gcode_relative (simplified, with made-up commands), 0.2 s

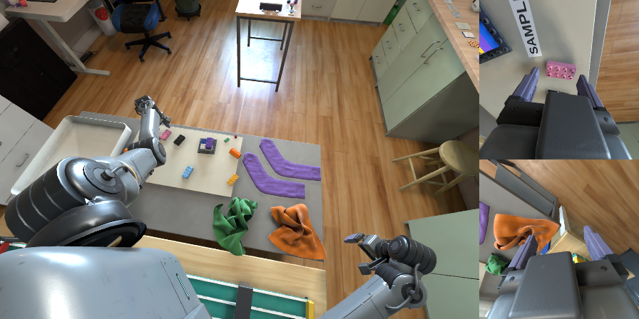R 530 -210 194, 0 0 -100, 0 -100 0, 94. L 203 784 63, 0 0 -100, 90 43 0, 77. Base. Head 53 64. Camera 197 50 910, 26 35 -90, 80 -60 0

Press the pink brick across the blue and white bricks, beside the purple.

T2 G91 G1 X-0.9 Y1.2 Z-4.3
